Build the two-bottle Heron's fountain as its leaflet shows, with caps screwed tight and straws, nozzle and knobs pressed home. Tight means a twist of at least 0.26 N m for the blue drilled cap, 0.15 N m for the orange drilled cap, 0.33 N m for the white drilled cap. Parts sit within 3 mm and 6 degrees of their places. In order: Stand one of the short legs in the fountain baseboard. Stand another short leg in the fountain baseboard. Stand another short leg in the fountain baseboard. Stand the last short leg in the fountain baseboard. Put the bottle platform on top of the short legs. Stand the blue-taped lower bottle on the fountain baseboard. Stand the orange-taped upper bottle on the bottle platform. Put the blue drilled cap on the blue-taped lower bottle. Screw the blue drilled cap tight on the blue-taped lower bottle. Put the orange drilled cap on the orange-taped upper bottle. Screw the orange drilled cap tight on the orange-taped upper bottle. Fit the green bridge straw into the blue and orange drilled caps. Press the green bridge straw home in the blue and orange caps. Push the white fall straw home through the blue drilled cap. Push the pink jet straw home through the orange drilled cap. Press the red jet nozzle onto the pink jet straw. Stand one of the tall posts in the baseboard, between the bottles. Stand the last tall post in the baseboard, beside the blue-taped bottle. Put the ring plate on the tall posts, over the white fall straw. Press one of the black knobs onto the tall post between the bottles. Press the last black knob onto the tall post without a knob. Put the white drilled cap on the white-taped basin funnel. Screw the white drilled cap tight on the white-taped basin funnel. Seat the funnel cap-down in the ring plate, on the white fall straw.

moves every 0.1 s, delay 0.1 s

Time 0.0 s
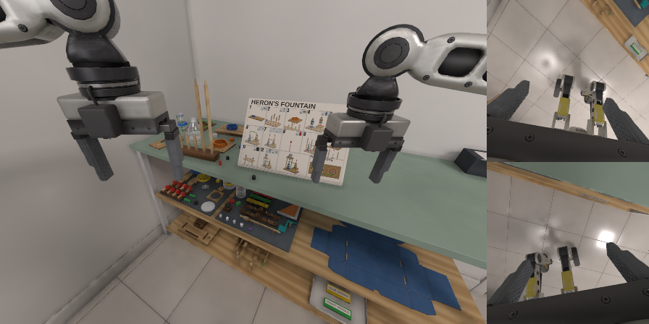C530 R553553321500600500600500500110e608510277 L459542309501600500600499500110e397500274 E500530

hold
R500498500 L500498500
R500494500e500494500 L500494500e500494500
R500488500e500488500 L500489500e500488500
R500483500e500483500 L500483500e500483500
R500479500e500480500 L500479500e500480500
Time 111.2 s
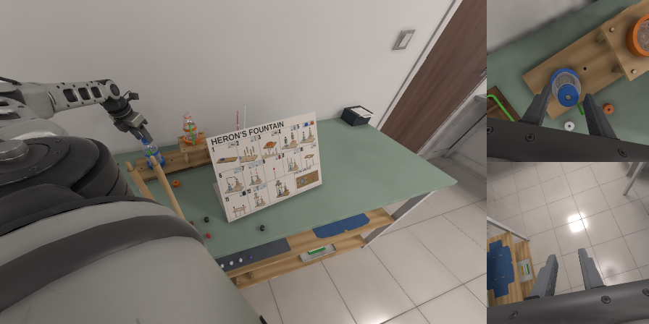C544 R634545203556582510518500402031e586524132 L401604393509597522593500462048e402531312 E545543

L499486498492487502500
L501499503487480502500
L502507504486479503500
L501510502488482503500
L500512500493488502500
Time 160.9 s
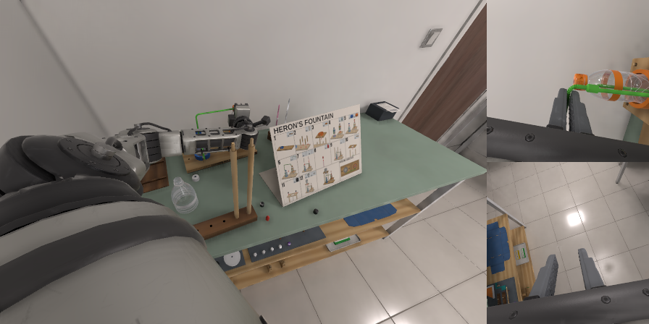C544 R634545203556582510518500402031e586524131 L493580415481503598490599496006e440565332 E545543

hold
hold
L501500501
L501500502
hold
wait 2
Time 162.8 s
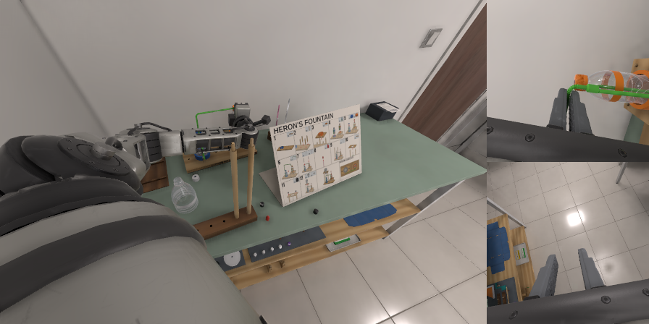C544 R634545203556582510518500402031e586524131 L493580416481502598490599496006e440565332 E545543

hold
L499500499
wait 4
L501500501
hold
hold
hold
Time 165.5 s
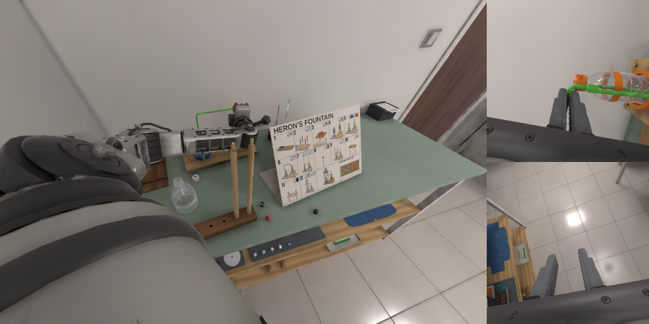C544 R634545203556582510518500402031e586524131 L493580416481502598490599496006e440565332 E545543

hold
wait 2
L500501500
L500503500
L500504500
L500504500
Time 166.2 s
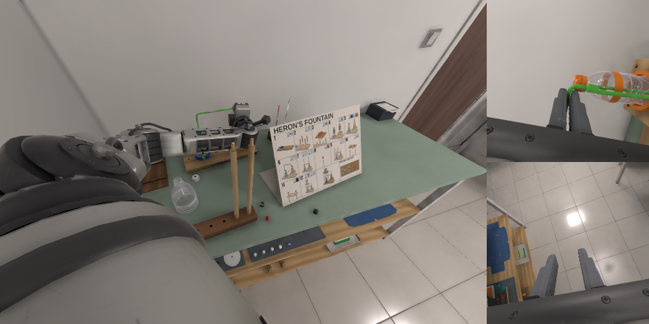C544 R634545203556582510518500402031e586524132 L493580416481502598490599496006e440565332 E545543

L500504500
hold
hold
hold
L499500501
L499497501
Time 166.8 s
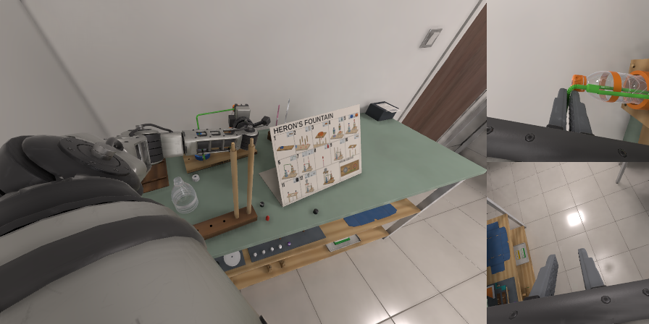C544 R634545203556582510518500402031e586524132 L493581416481502598491599496006e440565332 E545543

hold
L500498500
hold
hold
hold
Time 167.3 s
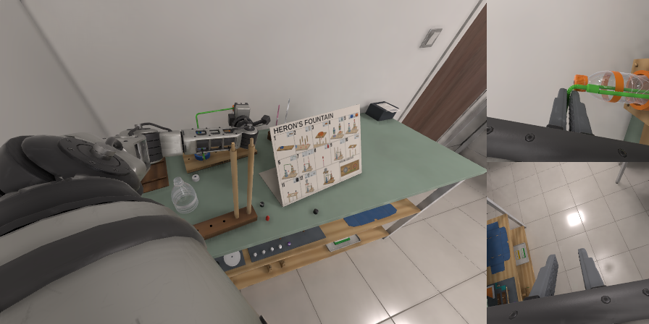C544 R634545203556582510518500402031e586524131 L493580416481502598490599496006e440565332 E545543

L500500499
L500500498
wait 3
L499500500
hold
hold
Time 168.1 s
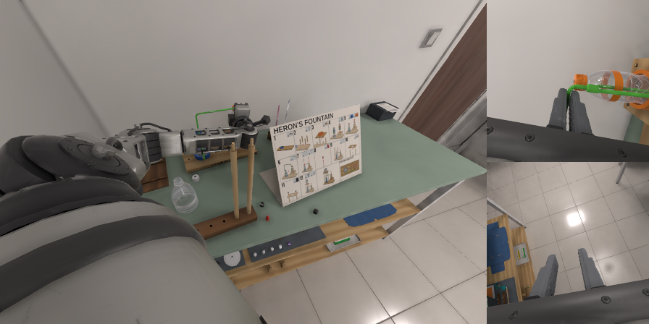C544 R634545203556582510518500402031e586524131 L493580416481502598490599496006e440565332 E545543

hold
hold
hold
L501500499
hold
L500500500
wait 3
L500501500
L500503500
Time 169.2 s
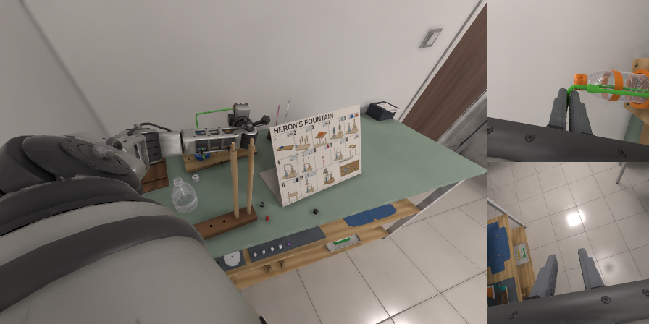C544 R634545203556582510518500402031e586524131 L493580415481502598490599496006e440565332 E545543

L500504500
L500505500
hold
hold
hold
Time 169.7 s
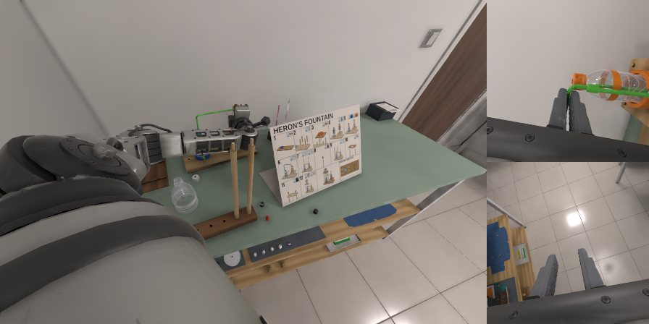C544 R634545203556582510518500402031e586524132 L493581415481502598491599496006e440565332 E545543

hold
L500499500
L500497500
hold
L500498501
hold
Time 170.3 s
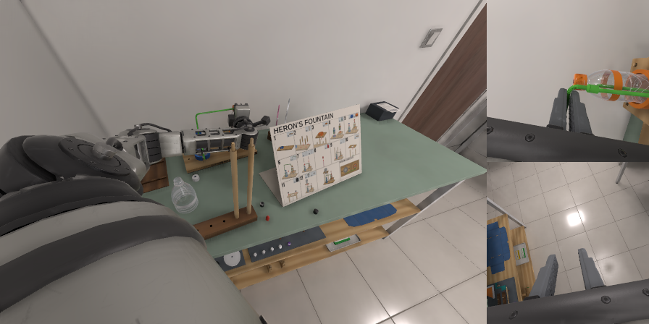C544 R634545203556582510518500402031e586524131 L493580415481503598490599496006e440565332 E545543

hold
hold
hold
L499500501
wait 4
L501500500
hold
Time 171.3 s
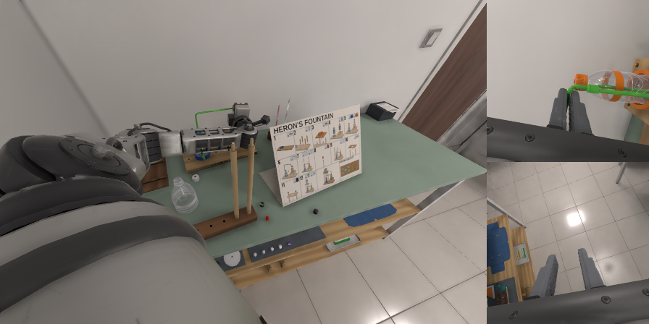C544 R634545203556582510518500402031e586524131 L493580416481502598490599496006e440565332 E545543

hold
hold
hold
hold
hold
L499500500
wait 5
L501500501
hold
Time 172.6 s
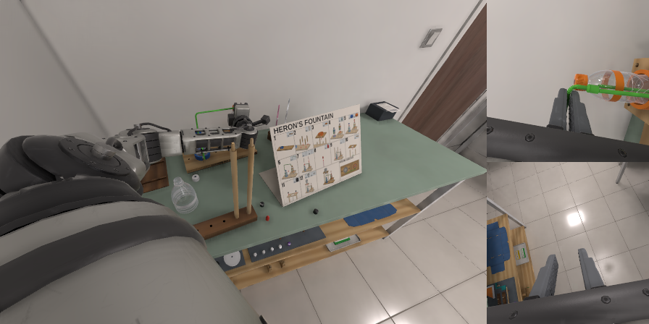C544 R634545203556582510518500402031e586524131 L493580416481502598490599496006e440565332 E545543

L500500500
hold
hold
hold
L500502500
L500503500
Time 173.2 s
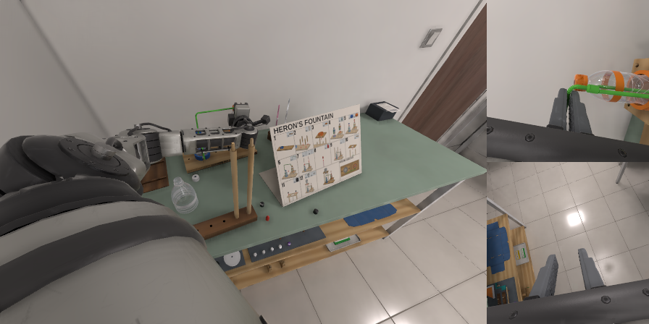C544 R634545203556582510518500402031e586524131 L493580416481502598490599496006e440565332 E545543

L500504500
L500505500
hold
hold
hold
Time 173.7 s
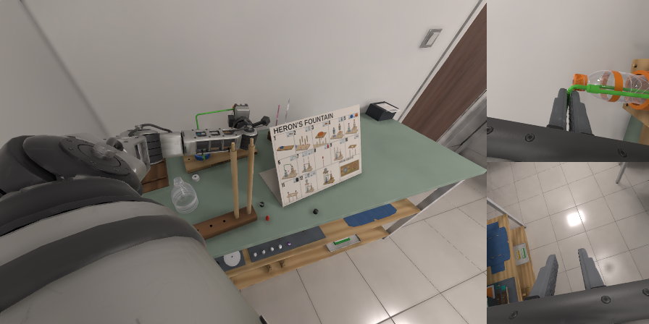C544 R634545203556582510518500402031e586524132 L493581416481502598491599496006e440565332 E545543

hold
L500500501
L500497501
hold
L500498500
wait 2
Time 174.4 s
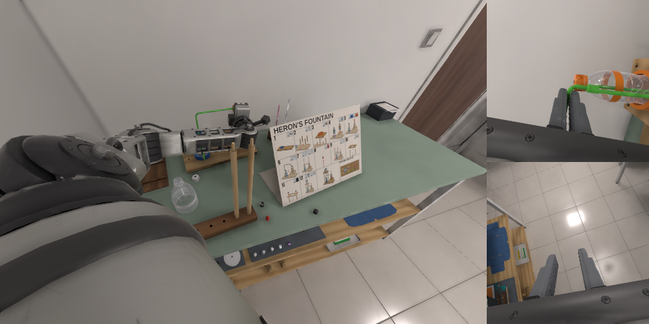C544 R634545203556582510518500402031e586524131 L493580416481502598490599496006e440565332 E545543

hold
hold
L501500500
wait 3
L500501500
L500503500
L500504500
L500504500
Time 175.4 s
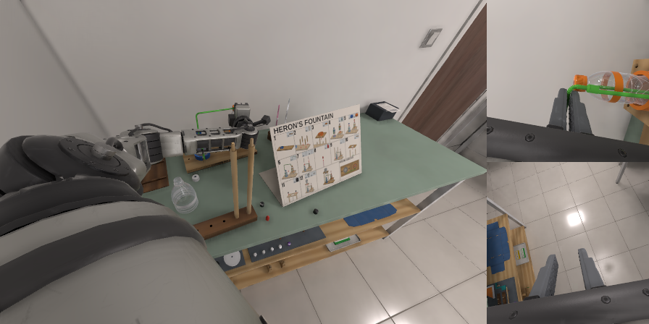C544 R634545203556582510518500402031e586524132 L493580416481502598490599496006e440565332 E545543

L500504500
hold
hold
hold
L500500500
L500497500
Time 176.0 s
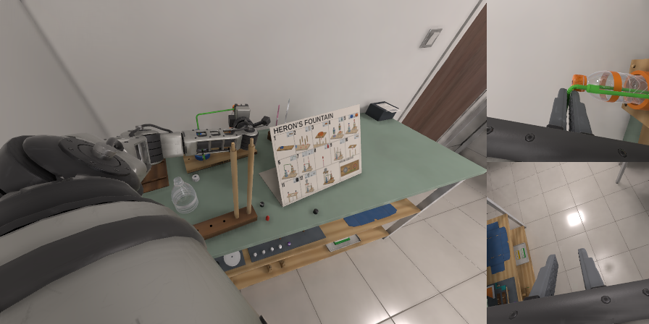C544 R634545203556582510518500402031e586524132 L493581416481502598491599496006e440566332 E545543

hold
L500498501
hold
hold
hold
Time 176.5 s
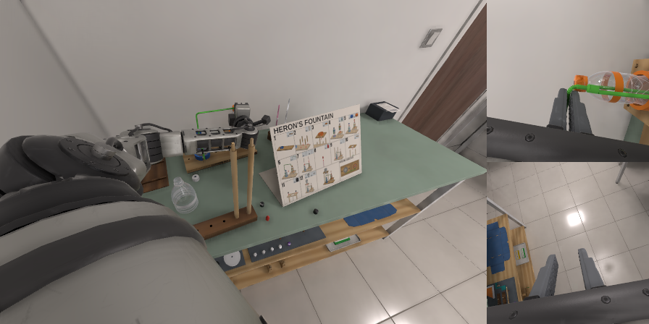C544 R634545203556582510518500402031e586524131 L493580416481502598490599496006e440565332 E545543

L499500500
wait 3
L500501500
L500503500
L500504500
L500504500
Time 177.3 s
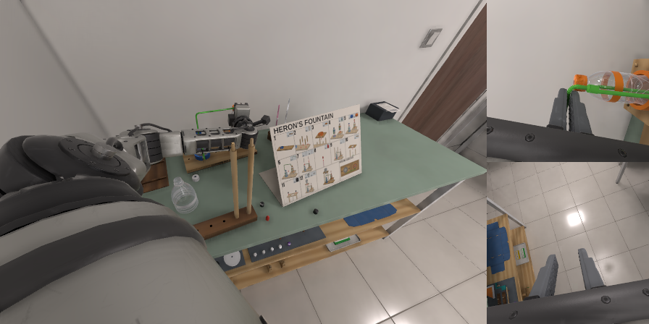C544 R634545203556582510518500402031e586524132 L493580416481502598490599496006e440565332 E545543

L500504500
hold
hold
hold
L500500501
L500497501
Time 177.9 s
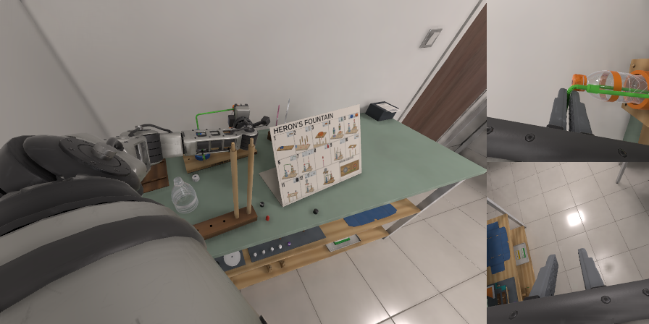C544 R634545203556582510518500402031e586524132 L493581416481502598491599496006e440566332 E545543

hold
L500498500
hold
hold
hold
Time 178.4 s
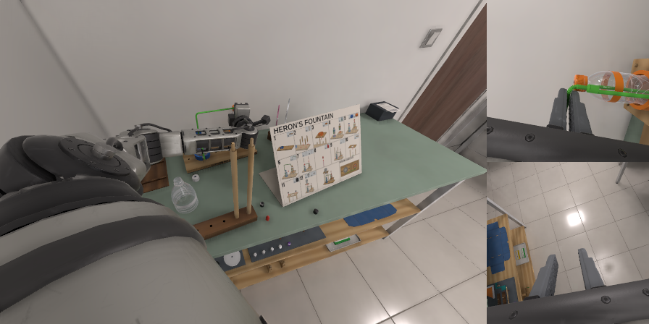C544 R634545203556582510518500402031e586524131 L493580416481502598490599496006e440565332 E545543

L500500501
L500500502
hold
hold
L500500500
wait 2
L500501500
L500503500
L500504500
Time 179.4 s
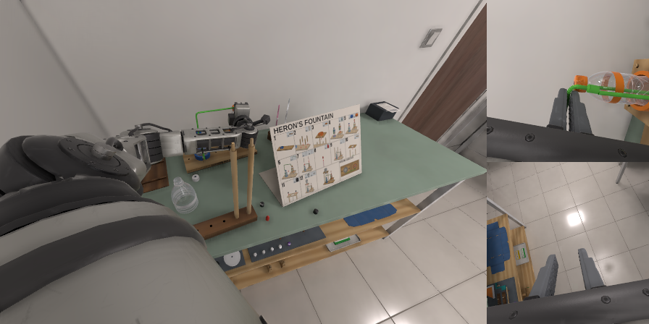C544 R634545203556582510518500402031e586524131 L493580417481502598490599496006e440565332 E545543

L500505500
hold
hold
hold
hold
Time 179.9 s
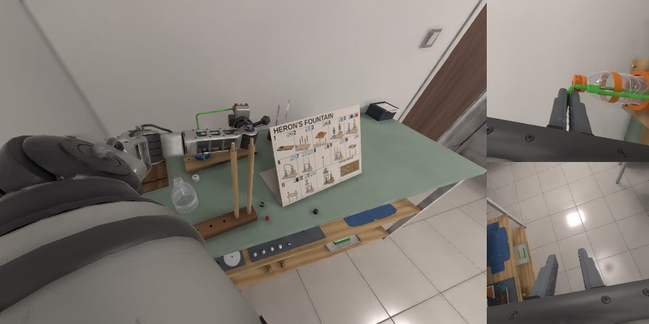C544 R634545203556582510518500402031e586524132 L493581417481502598491599496006e440566332 E545543

L500500500
L500497500
hold
L500498501
hold
hold
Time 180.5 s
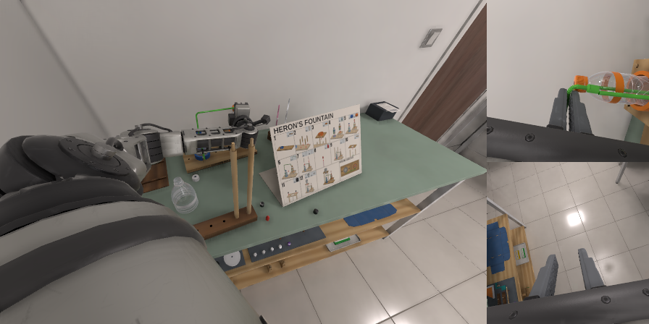C544 R634545203556582510518500402031e586524131 L493580417481502598490599496006e440565332 E545543

hold
L499500497501499499500
L498500495502498499500
hold
L499501499500499500500
hold
